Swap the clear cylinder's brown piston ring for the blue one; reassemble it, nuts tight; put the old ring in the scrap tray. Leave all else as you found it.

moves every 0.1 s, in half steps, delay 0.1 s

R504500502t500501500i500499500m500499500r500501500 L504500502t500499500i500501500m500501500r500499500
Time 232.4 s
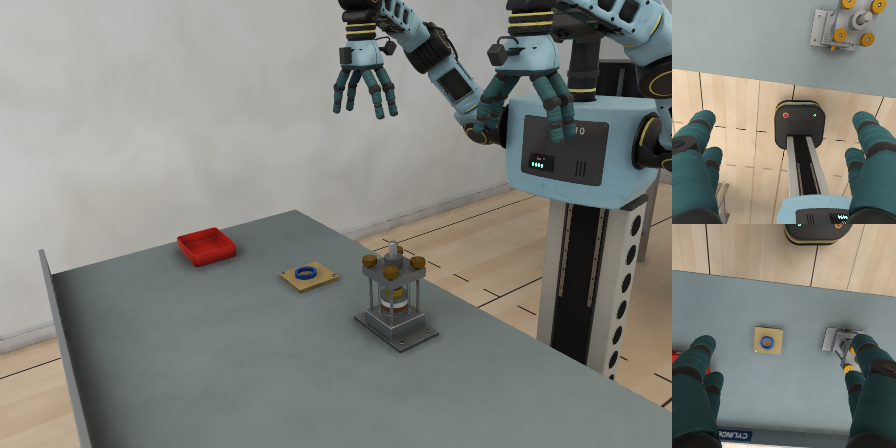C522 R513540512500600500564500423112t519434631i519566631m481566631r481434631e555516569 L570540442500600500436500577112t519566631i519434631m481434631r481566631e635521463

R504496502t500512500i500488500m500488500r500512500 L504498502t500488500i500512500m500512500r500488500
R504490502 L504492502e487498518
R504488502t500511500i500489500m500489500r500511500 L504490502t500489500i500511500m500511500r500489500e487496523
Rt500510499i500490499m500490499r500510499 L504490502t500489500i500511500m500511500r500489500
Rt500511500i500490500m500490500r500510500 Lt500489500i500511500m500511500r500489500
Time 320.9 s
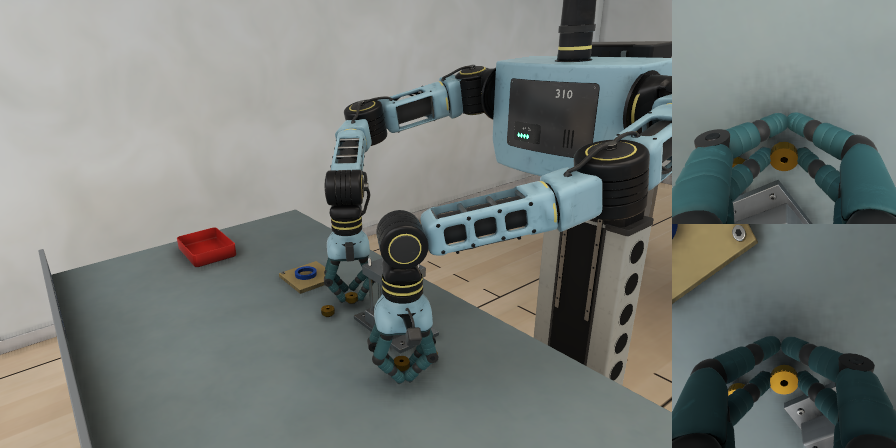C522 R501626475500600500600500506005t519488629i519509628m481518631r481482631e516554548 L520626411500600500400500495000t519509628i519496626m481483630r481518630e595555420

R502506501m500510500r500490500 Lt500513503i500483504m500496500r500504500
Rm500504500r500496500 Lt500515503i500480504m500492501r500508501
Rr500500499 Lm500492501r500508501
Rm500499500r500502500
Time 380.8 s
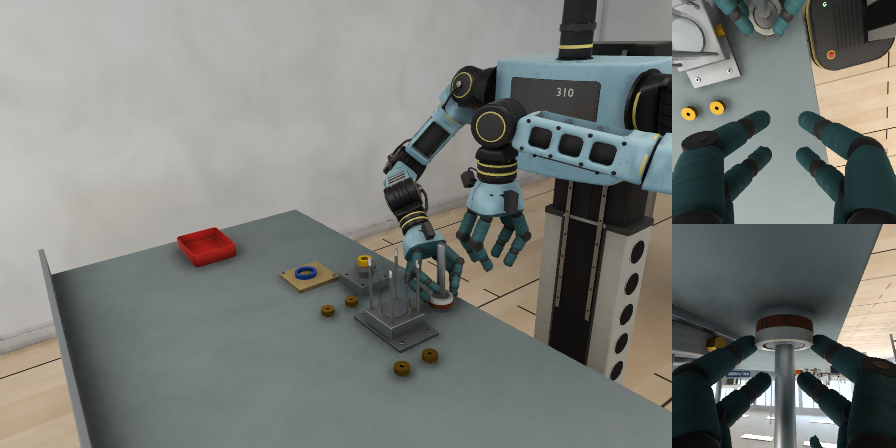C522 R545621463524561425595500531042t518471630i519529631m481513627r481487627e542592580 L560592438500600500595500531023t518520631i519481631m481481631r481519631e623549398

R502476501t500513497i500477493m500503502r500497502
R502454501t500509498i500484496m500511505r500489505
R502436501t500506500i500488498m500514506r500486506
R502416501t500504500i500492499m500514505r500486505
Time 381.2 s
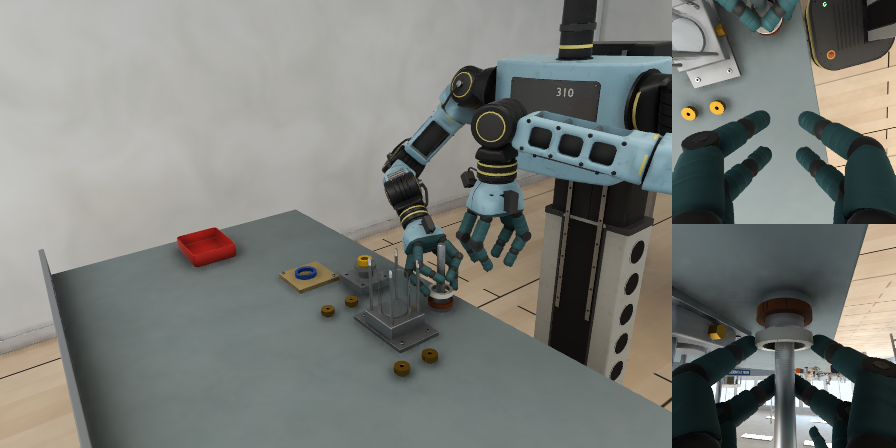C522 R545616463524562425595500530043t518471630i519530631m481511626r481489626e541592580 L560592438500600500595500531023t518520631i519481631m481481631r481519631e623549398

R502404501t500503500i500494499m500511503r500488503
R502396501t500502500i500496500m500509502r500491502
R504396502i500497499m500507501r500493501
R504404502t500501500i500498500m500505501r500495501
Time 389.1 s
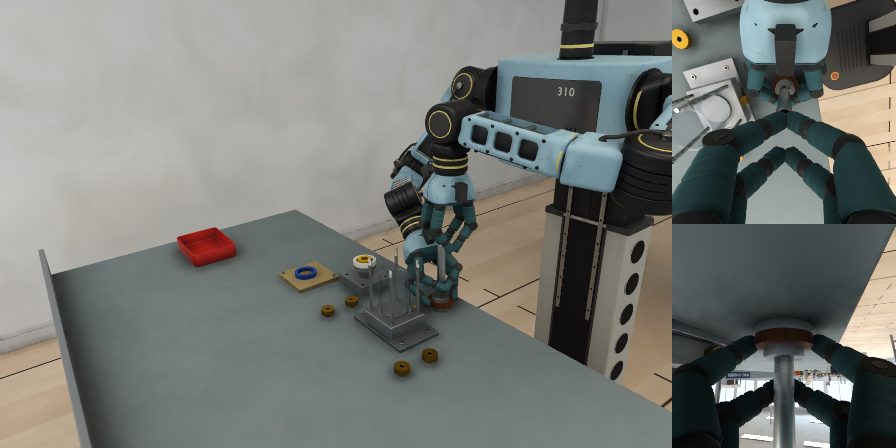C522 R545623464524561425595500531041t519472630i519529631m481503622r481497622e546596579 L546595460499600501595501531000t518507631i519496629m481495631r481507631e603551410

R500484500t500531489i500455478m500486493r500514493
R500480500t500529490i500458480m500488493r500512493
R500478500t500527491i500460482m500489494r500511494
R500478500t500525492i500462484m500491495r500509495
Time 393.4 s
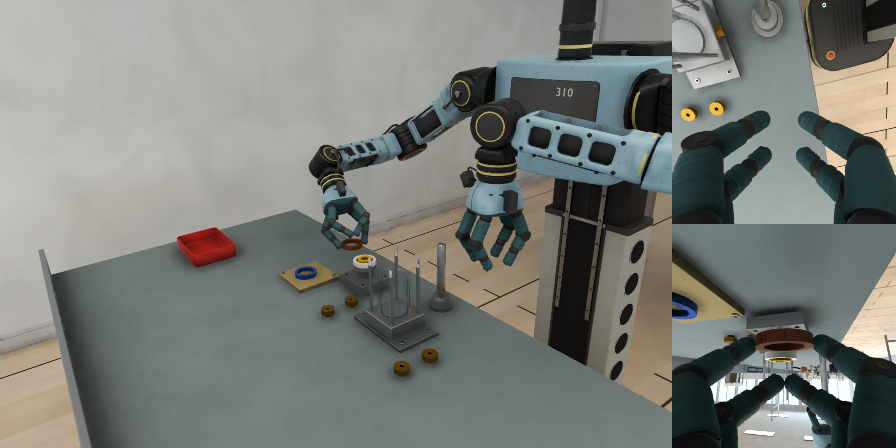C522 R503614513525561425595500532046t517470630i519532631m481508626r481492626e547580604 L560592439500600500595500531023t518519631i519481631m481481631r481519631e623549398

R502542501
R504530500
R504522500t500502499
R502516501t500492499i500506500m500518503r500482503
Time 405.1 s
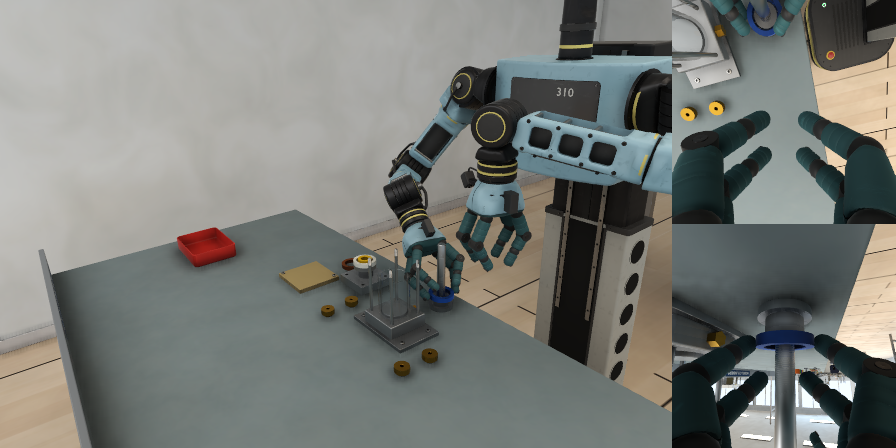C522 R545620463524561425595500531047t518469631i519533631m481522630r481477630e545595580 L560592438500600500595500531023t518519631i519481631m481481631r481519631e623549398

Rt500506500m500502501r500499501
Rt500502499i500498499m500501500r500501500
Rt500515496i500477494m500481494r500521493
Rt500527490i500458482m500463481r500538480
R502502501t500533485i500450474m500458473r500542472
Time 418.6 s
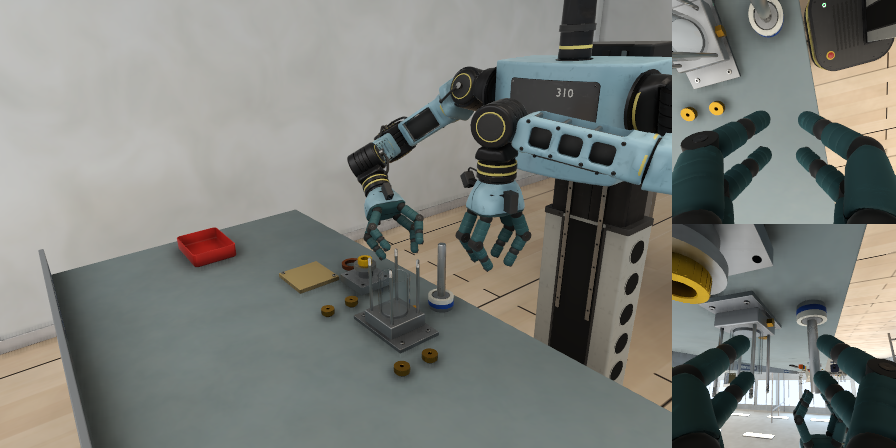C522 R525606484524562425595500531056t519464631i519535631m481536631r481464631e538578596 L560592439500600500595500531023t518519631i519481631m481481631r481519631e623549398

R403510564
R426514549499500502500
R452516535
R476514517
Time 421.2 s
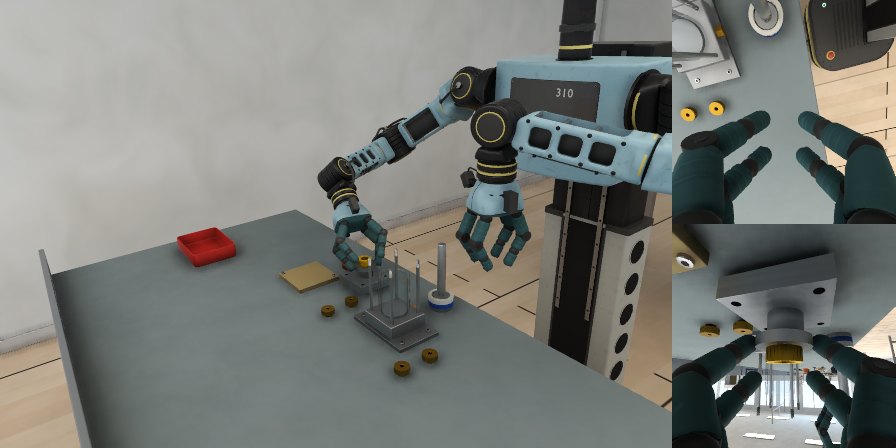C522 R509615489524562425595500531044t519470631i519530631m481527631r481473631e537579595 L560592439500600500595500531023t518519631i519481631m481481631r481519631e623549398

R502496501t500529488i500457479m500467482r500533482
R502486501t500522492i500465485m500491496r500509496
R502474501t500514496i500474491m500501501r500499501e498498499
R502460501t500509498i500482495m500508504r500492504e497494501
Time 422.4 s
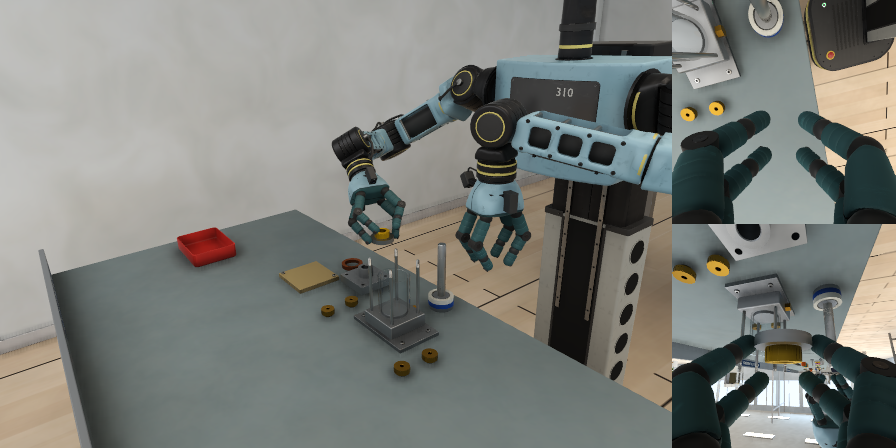C522 R520595481524562425595500531043t519470631i519529631m481520629r481479629e533576593 L560592439500600500595500531023t518519631i519481631m481481631r481519631e623549398

R593458436t500516496i500477493m500491497r500509497
R587474440t500512498i500482496m500500501r500499501
R580486443t500510498i500486497m500506503r500493503
R566496454t500507499i500489498m500510504r500490504
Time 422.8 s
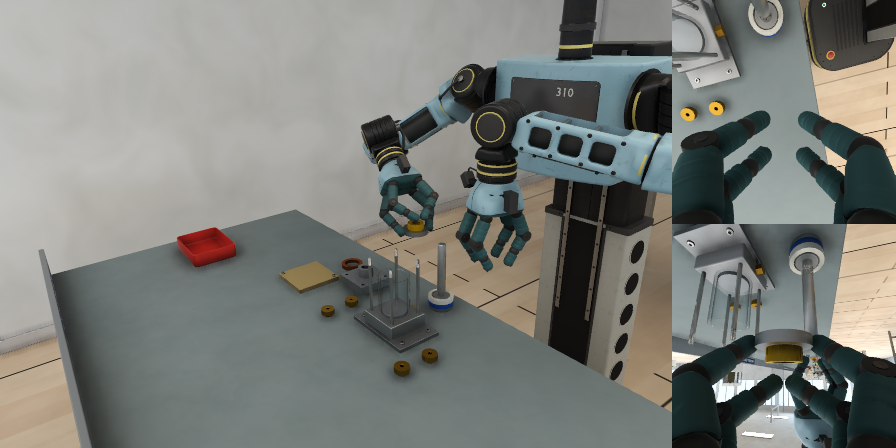C522 R536588470524562426595500531042t519471631i519529631m481509626r481491626e531579583 L560592438500600500595500531023t518519631i519481631m481481631r481519631e623549398

R550502466t500506499i500491498m500510503r500490503
R531502482t500505500i500492499m500508502r500492502
Rt500504499i500493499m500506501r500494501
R507500499
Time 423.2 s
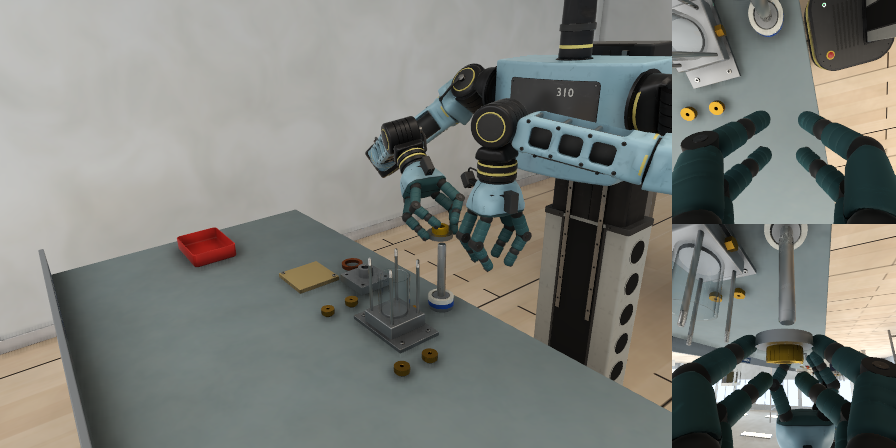C522 R545588464524562425595500531043t519471631i519530631m481519629r481481629e530582576 L560592438500600500595500531023t518519631i519481631m481481631r481519631e623549398

Rt500506499i500489498m500499500r500501500
R502500501t500509499i500485497m500495499r500506499
Rt500513498i500480495m500489497r500511497
Rt500513497
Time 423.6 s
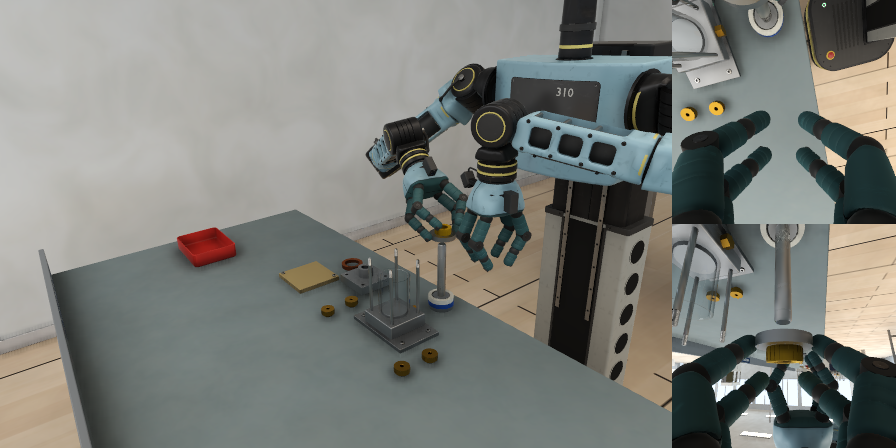C522 R545588463524562425595500531043t519471631i519530631m481520630r481479630e530583576 L560592438500600500595500531023t518519631i519481631m481481631r481519631e623549398

R502500501t500509498i500486497m500498499r500501499
R500510500t500507499i500489498m500505502r500495502
R500522500498502499500t500505499i500491498m500508502r500492502
R499530502t500504499i500492498m500508502r500492502
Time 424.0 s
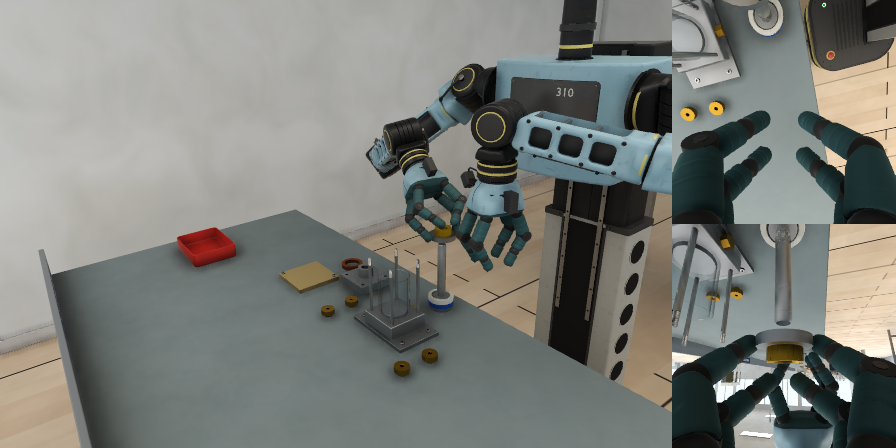C522 R545589463524562425595500531042t519471631i519530631m481514628r481485628e531583576 L560592438500600500595500531023t518519631i519481631m481481631r481519631e623549398

R501534503i500493499m500506501r500494501
R503542504t500504499i500494499m500505501r500495501
R502554501t500506499i500489498m500499500r500501500
R502566501t500510498i500484496m500493498r500507498
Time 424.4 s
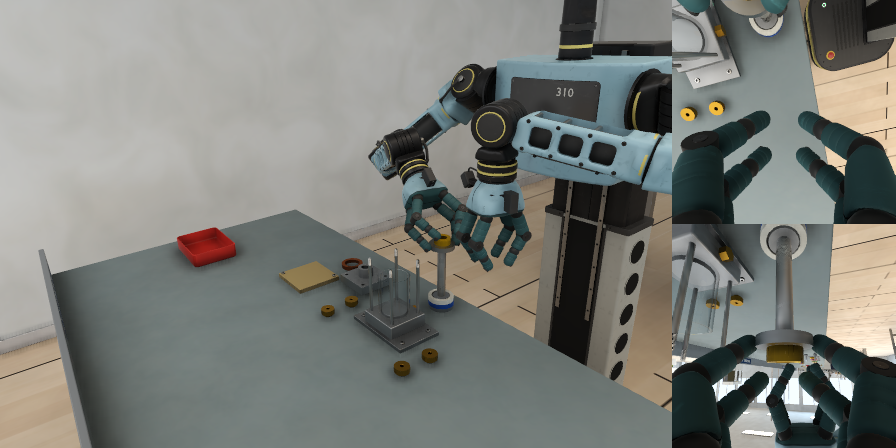C522 R545594463524561425595500530043t519471631i519530631m481522630r481477630e533584578 L560592438500600500595500531023t518519631i519481631m481481631r481519631e623549398

R502574501t500513498i500480495m500488497r500512497
R502578501t500512497
R502578501t500510498i500484496m500497499r500503499
R502568501t500507498i500487497m500504501r500496501
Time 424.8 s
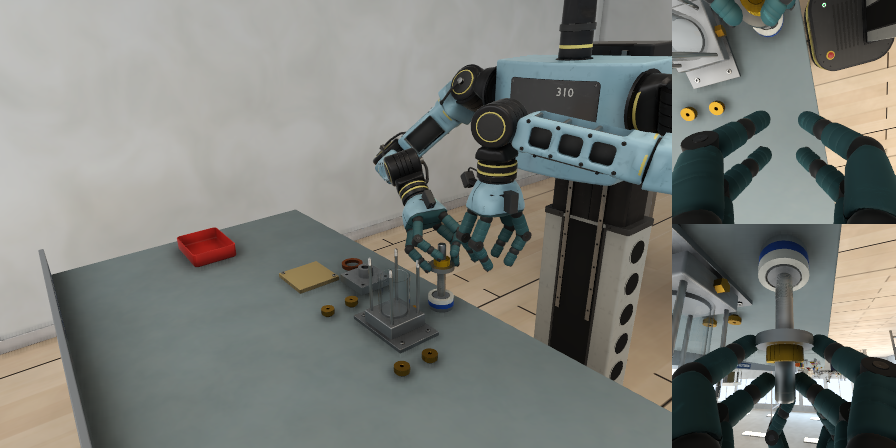C522 R545606463524561425595500530042t519472631i519530631m481513628r481486628e536587580 L560592438500600500595500531023t518519631i519481631m481481631r481519631e623549398

R502558501t500505499i500489498m500508502r500493502
R502546501t500504499i500491498m500508502r500492502
R502534501t500503499i500494499m500505501r500496501
Rt500501500i500498500m500498500r500501500
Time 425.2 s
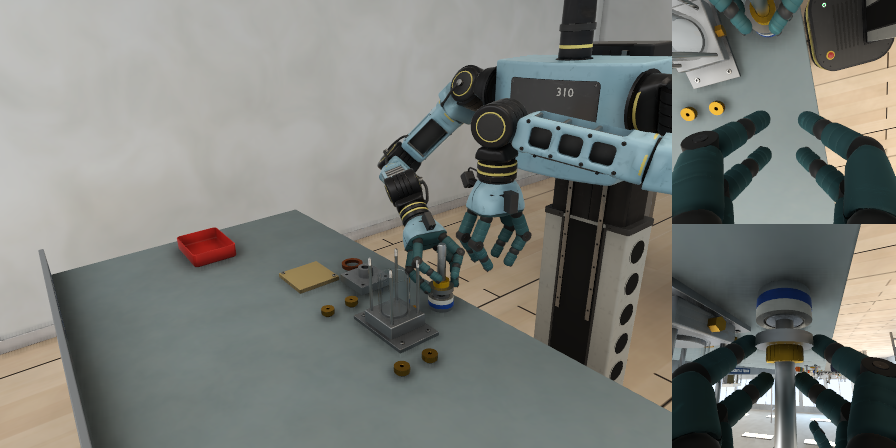C522 R545617463524561425595500530043t519471631i519530631m481518629r481482629e539589581 L560592438500600500595500531023t518519631i519481631m481481631r481519631e623549398

Rt500499500i500501500m500496499r500504499
Rt500497500i500503500m500498499r500501499
Rt500495500i500505500m500502499r500498499
R502500501t500491500i500509500m500515502r500485502
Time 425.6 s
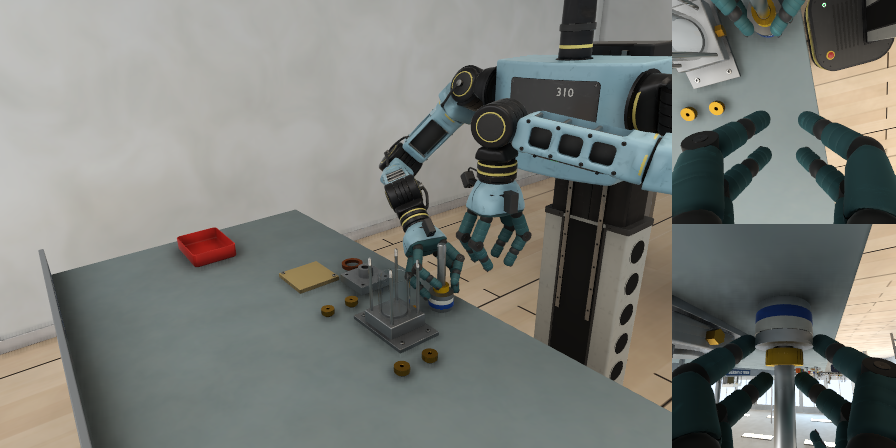C522 R545619463524561425595500530046t519469631i519531631m481517629r481482629e539590581 L560592438500600500595500531023t518519631i519481631m481481631r481519631e623549398

Rt500496500i500505500m500517502r500484502
Ri500501500m500515502r500486502
Ri500499500r500492501
hold
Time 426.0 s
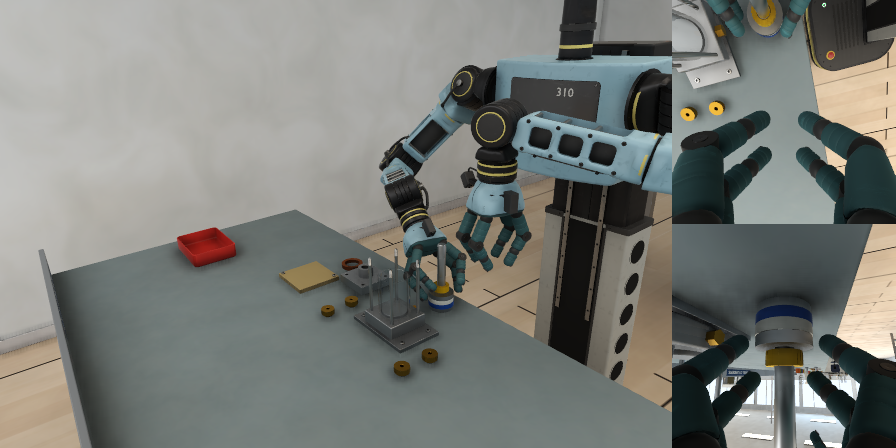C522 R545619463524561425595500530058t519463631i519537631m481531631r481469631e539590581 L560592438500600500595500531023t518519631i519481631m481481631r481519631e623549398

R501498503m500502500 L501500503
R498490508500496500500m500502500r500498500 L493500514
R498480514498492499500t500505500i500495500m500495500r500505500 L484500530
R491474523496486500500 L467500555
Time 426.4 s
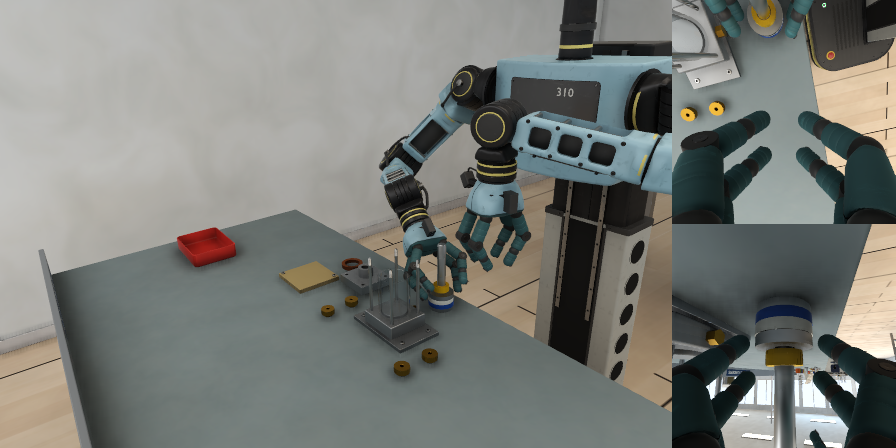C522 R545619463524561425595500531057t519464631i519537631m481535631r481465631e539590581 L560592439500600500595500531023t518519631i519481631m481481631r481519631e623549398

R488472530494484499500t500505500i500495500 L455500576
R485476531493482497500t500505500i500495500m500496500r500504500 L448500590
R486480529493482497500i500494499m500494499r500506499 L447500592
Rt500514497i500479495m500479495r500521495 L457500577
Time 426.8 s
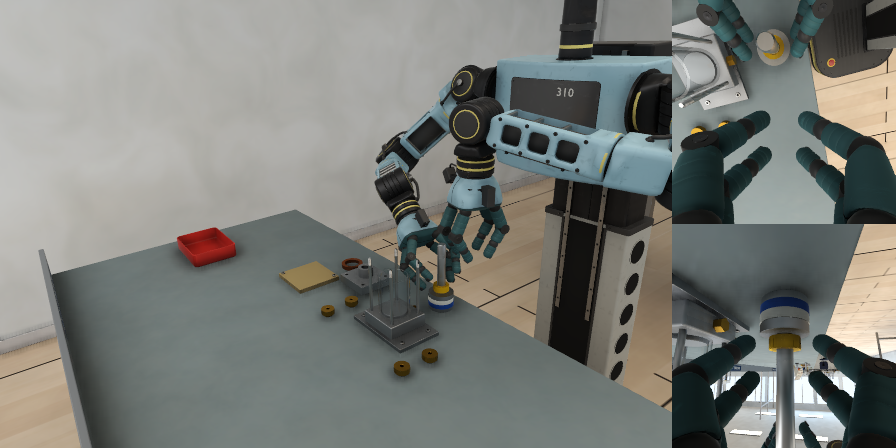C522 R543615468531559425592500538046t519469631i519532631m481530631r481470631e537586584 L553593449501600500595499531023t518519631i519481631m481481631r481519631e612550403

R497492510t500505499i500492499m500493499r500508499 L468500558
Rt500499501i500502501m500503501r500497501 L482498533
Ri500509502
Rt500495501m500508502
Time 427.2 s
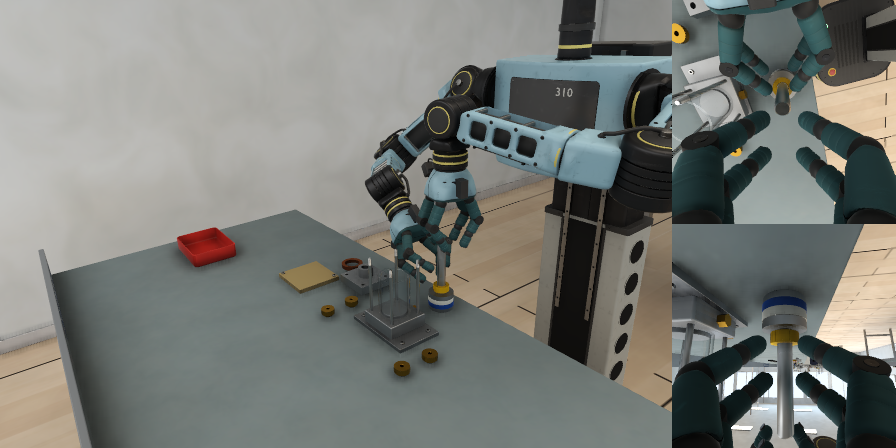C522 R542613470536557426590500543028t519477630i519521630m481520629r481480630e537585586 L546593460501600500595499531023t518519631i519481631m481481631r481519631e603550410

hold
Rr500498500
R502500501
R504502497t500504499i500495499m500495499r500505499 L502502501t500495500i500505500m500505500r500496500
R505506494t500513497i500481495m500481495r500519495 L504504502
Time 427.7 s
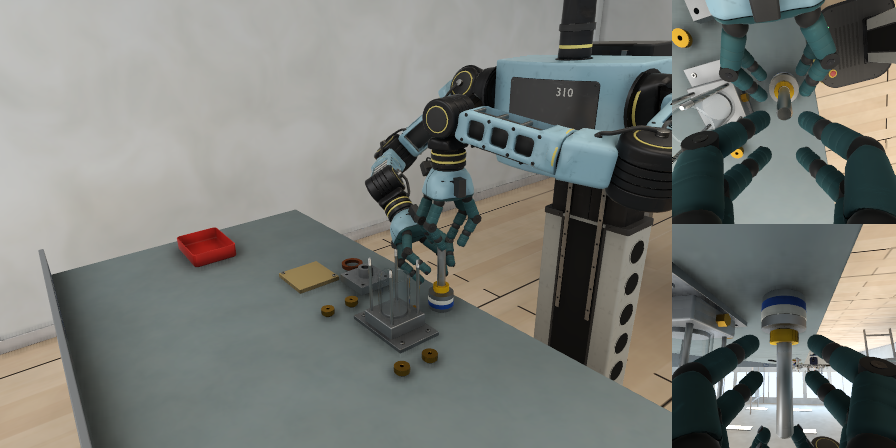C522 R542613470536557426590500543040t519472631i519528631m481528631r481472631e537585586 L546593461500600500595500531022t518519631i519481631m481481631r481519631e602550410

R508508488t500506499i500491498m500491498r500509498 Lt500495500i500505500m500505500r500496500
R509510486502498501500t500514496i500478492m500478492r500522492 L503502499t500495500i500505500m500505500r500496500
R507508490t500495501i500508502m500508502r500492502 Lt500495500i500505500m500505500r500496500
Rt500494502i500510503m500510503r500490503 L503500499t500495500i500505500m500505500r500496500
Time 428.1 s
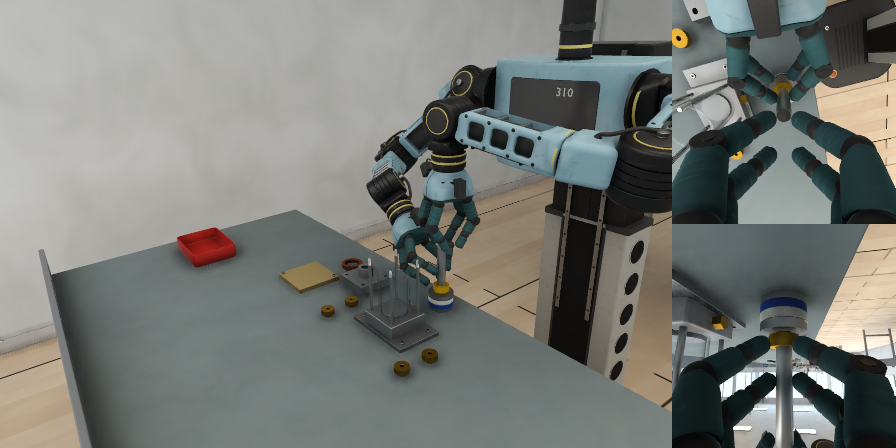C522 R543615468536557426590500544012t519484628i519511627m481514628r481487628e537586584 L546593461500600500595500531010t518513631i519486631m481487631r481515631e602550410

R504504497m500513504r500487504 Lt500495500i500505500m500505500r500496500
Rm500507502r500493502 Lt500495500i500505500m500505500r500496500
Lt500495500i500505500m500505500r500496500
Rm500500499r500500499 Li500505500m500504500r500496500
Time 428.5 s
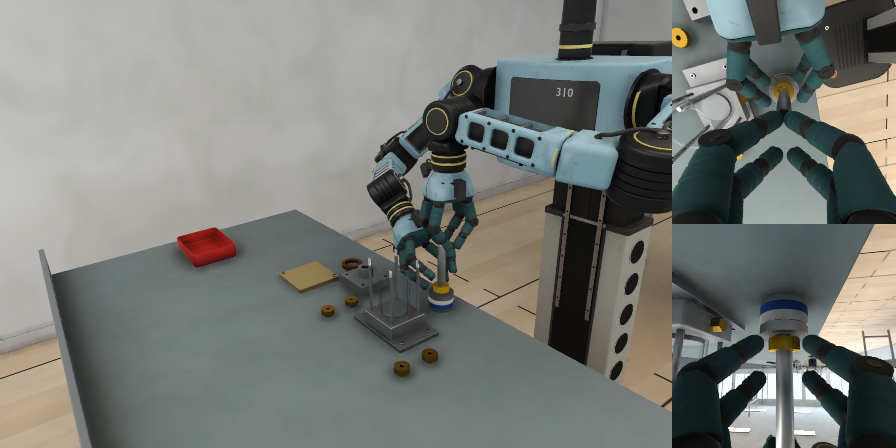C522 R543615468536558427590500544032t519476631i519524631m481525631r481475631e537586583 L546593461500600500595500531000t518507631i519492631m481492631r481510631e602550410

Rm500499500r500501500 L502502501r500496500
L502508501r500495500
L502512501t500495498i500507497m500506497r500495498
L503516499m500507497
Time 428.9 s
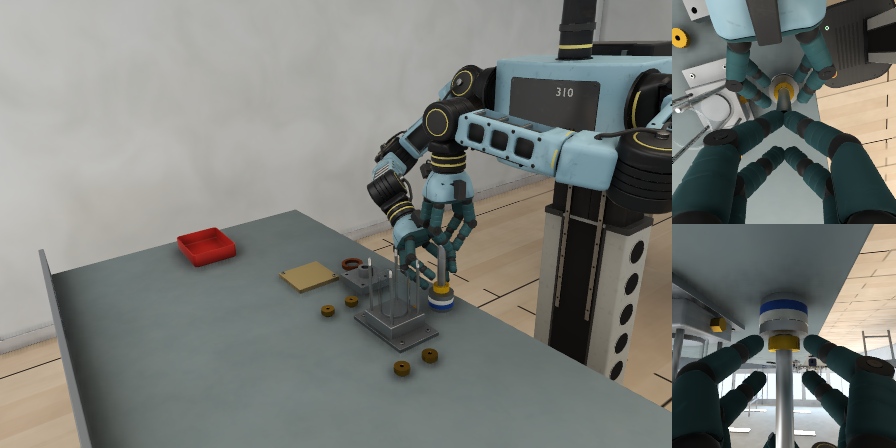C522 R543615468536558427590500544033t519475631i519524631m481524631r481476631e537586583 L546594461500600500595500531000t518506632i519493632m481494632r481507632e602550410

L503518499t500492497i500511495m500510495r500492496
L503524499500500500500
L503526499
hold
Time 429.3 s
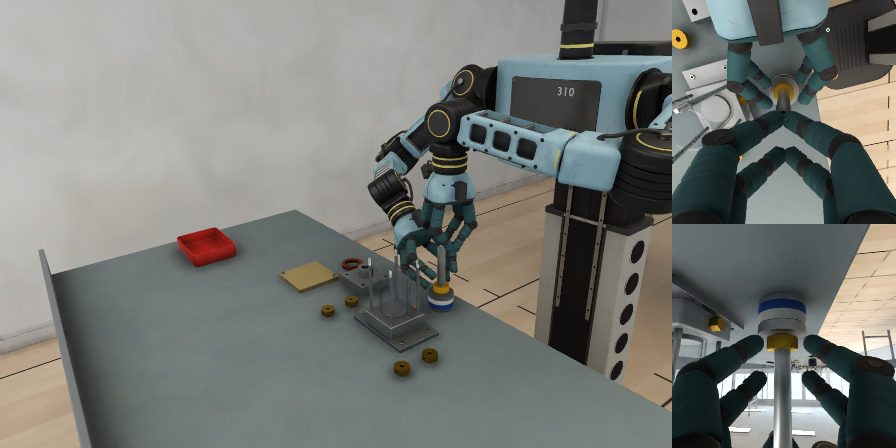C522 R543615468536558427590500544033t519475631i519524631m481524631r481476631e537586583 L546594461499600501595501531000t518506631i519493632m481495631r481507631e603550410

R493500492
R480500482
R480500477
R495500478
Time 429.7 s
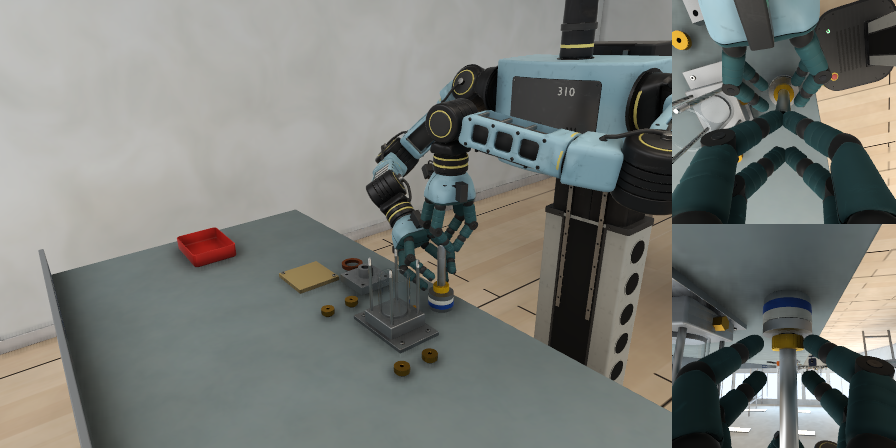C522 R542615466536558427590500544033t519475631i519524631m481524631r481476631e537587582 L546594461499600502595501531000t518506631i519492632m481495631r481507631e603551410

R511498481
R517498479i500498500
R512500475
R507500472i500496500
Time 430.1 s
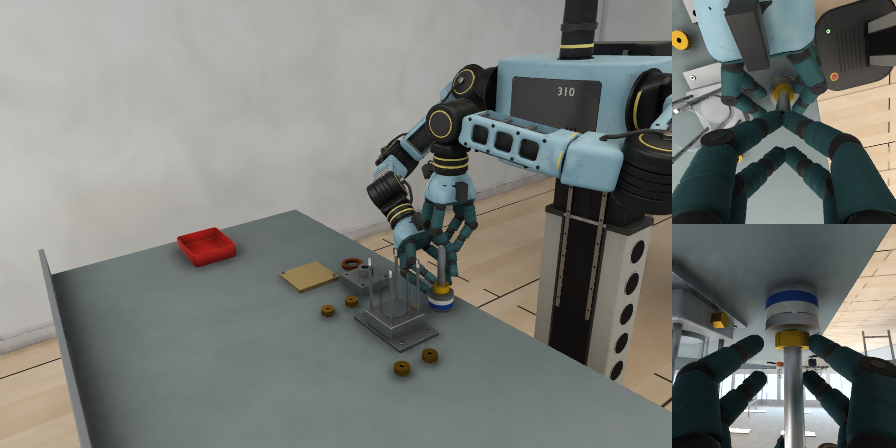C522 R543615463536558427590500544036t519475631i519528631m481524631r481476631e536588579 L546594461499600502595501531000t518505631i519492632m481495631r481507631e603551410

R498500472i500495500
R491498473i500493499
R516500494i500492499
R564500528i500490498
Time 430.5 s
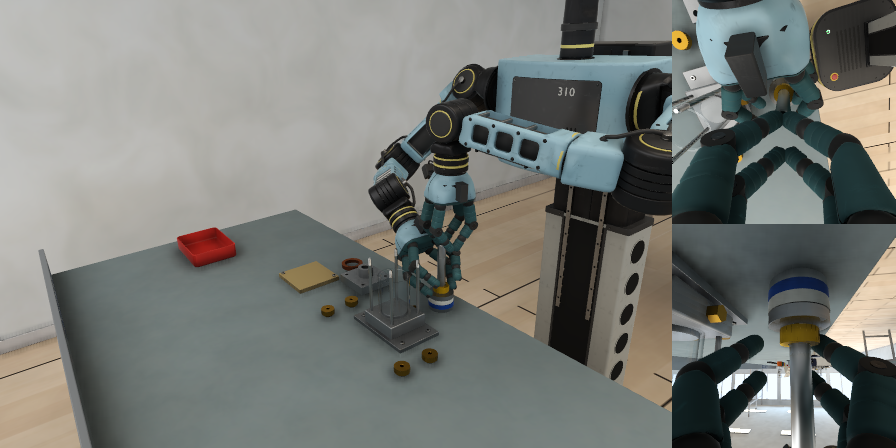C522 R544615459536558427590500544039t519475631i519530632m481524631r481476631e536589575 L546594461498600502595501531000t518505631i519492632m481495631r481507631e603551410

R570502540i500490498
R524500529i500498499
R483500516t500506499i500502500
R473500516t500513498
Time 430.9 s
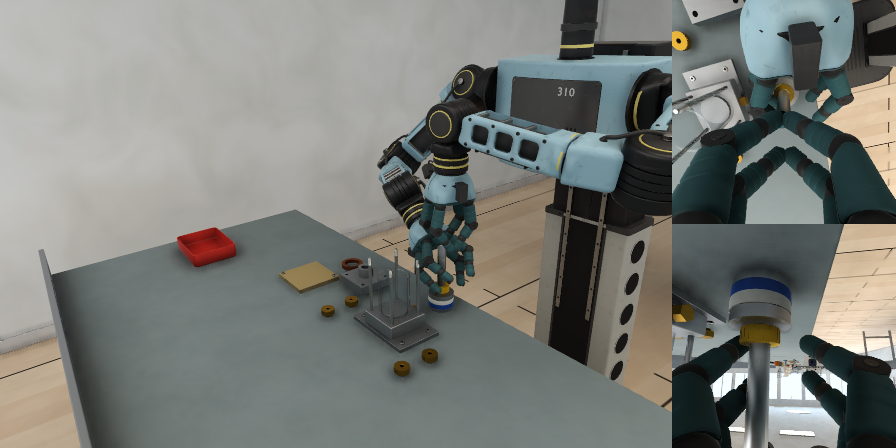C522 R550615463536558426590501544040t518465632i519521630m481524631r481476631e538589580 L546594461499600502595501530000t518506631i519492631m481495631r481507631e603551410

R479500521t500513498i500503501
R490500526t500513498
R500500527t500512498
R508500524t500512497
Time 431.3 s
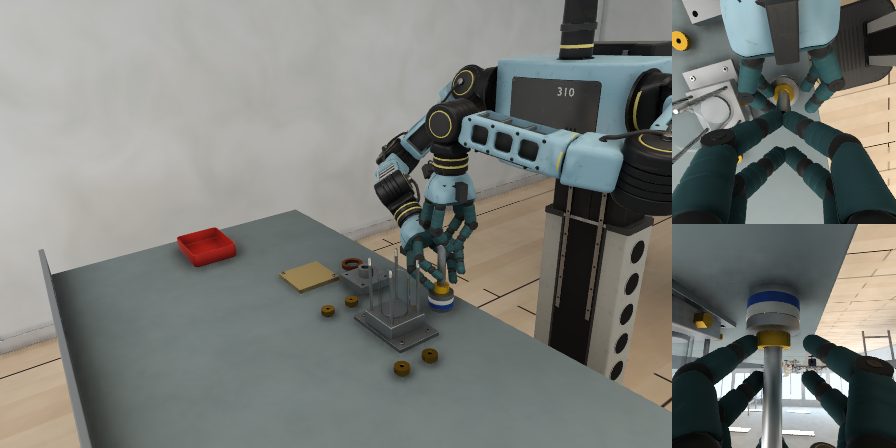C522 R546615467536558427590501544036t518472632i519524631m481524631r481476631e537587582 L546594461499600502595501530000t518506631i519492631m481495631r481507631e603551410

R485500504t500512497
R437502470
R431500458
R474500470t500499501
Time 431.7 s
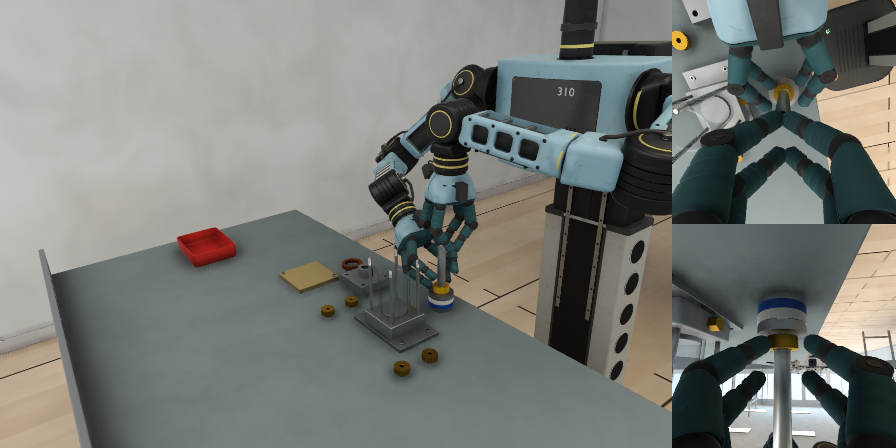C522 R542615466536558427590500544026t519483629i519525631m481524631r481475632e537587583 L546594461499600502595501531000t518505631i519492632m481495631r481507631e603551410

R519498484t500494501
R531500482t500493502i500492499m500494499
R522500477t500494501i500491499
R510500474i500492499m500499500
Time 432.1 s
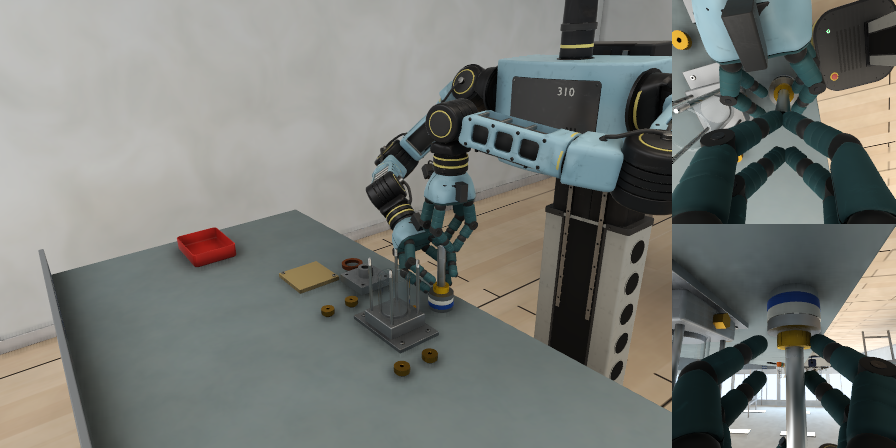C522 R543615463536558427590500544035t519478631i519529632m481525632r481476631e536587579 L546594461499600502595501531000t518505631i519492632m481495631r481507631e603551410

R500500473i500492499
R492500474i500491498
R514500494
R562500528i500489498
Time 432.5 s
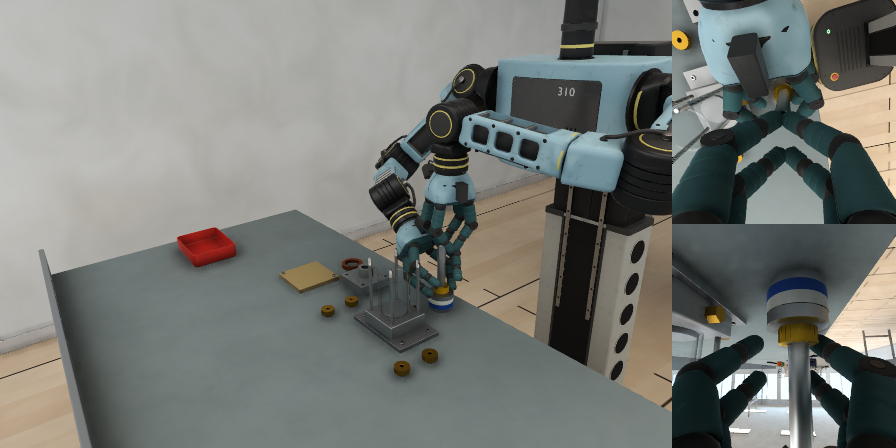C522 R544615459536558427590499544037t519475631i519529632m481524632r481476631e536589575 L546594461498600502595501531000t518505631i519492632m481495631r481507631e603551410

R569500542
R526500530i500498500
R483502516t500507499i500504501
R470502517t500513498i500505501
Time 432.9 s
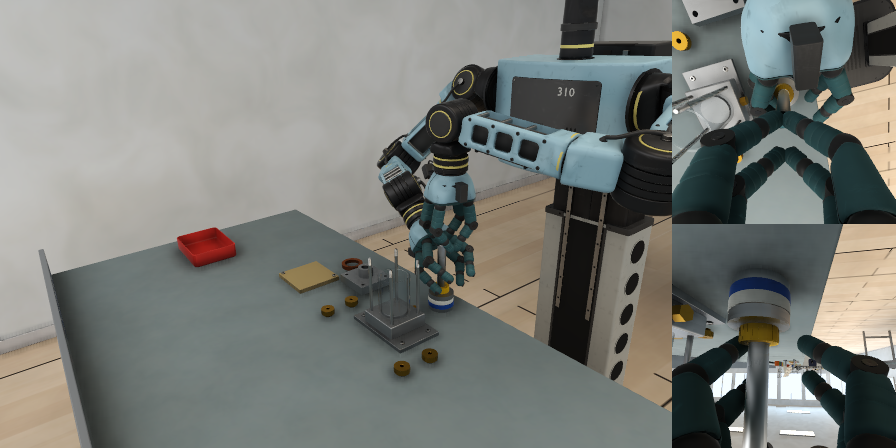C522 R550615463536558426590501544038t518465632i519519630m481524632r481476631e538589580 L546594461499600502595501530000t518506631i519492631m481495631r481507631e603551410

R478500523t501514498
R490500526t501513497
R501500525t501512497
R508502524t500512497i500501500
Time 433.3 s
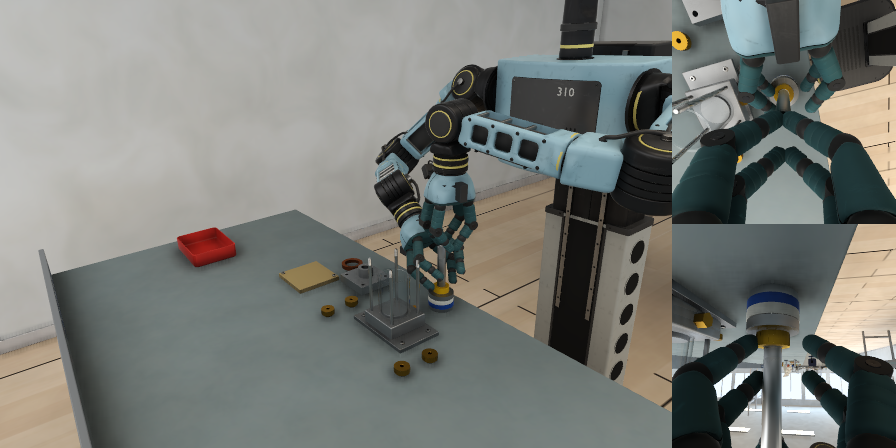C522 R546615467536558426590501544036t519472631i519524631m481524632r481476631e537587582 L546594461499600502595501530000t518506631i519492631m481495631r481507631e603551410

R510500525t500511498
R503500530t499510498
R489500523t499510498
R473500505t499507499r500509498
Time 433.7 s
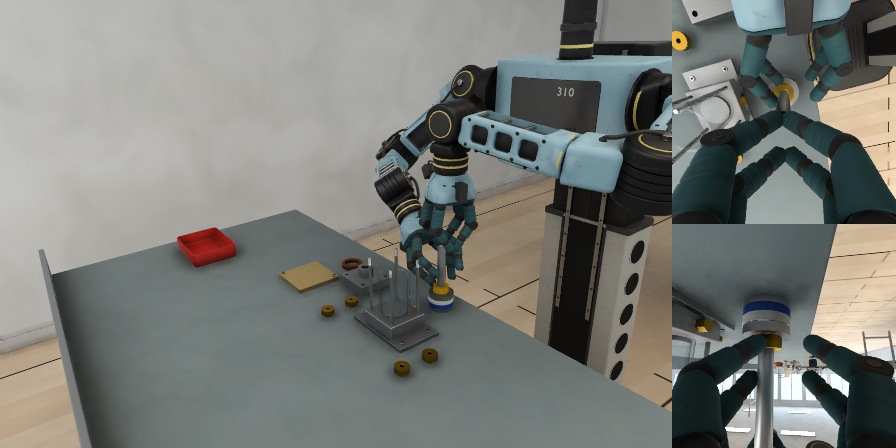C522 R547615471535558427590500544028t519480630i519524631m481524632r481468633e538585586 L546594461499600502595501530000t518506631i519492631m481495631r481507631e603551410

R468500489t500497501r500511497
R474500485t500492502r500509498
Rr500502500
Rt500495501r500499501
